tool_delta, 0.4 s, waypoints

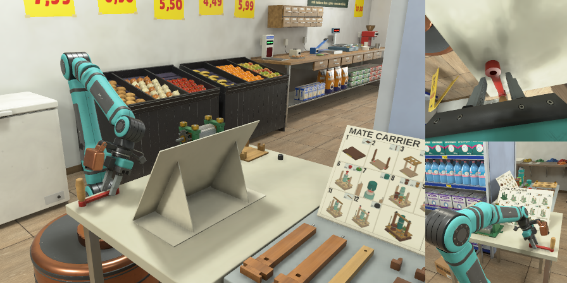R -362 560 1158, -32 88 -34, 73 0 -68, 42. Base. Camera 1401, 0 31 95, 100 0 0

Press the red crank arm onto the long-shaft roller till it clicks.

R502500504500500500460 B500500500
